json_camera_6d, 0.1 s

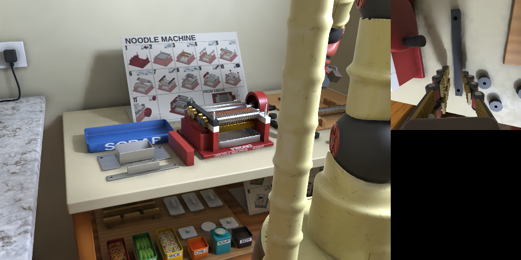R 300 -14 1052, -22 93 28, 89 7 45, 25. Camera 432, 0 -92 -38
{"arm": {"position": [0.300, -0.014, 1.052], "rotation": [-0.398, -0.349, 0.848, 0.891, 0.072, 0.448], "gripper": 0.025}}

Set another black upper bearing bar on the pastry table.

{"arm": {"position": [0.293, -0.053, 1.034], "rotation": [-0.399, -0.348, 0.848, 0.891, 0.072, 0.448], "gripper": 0.025}}
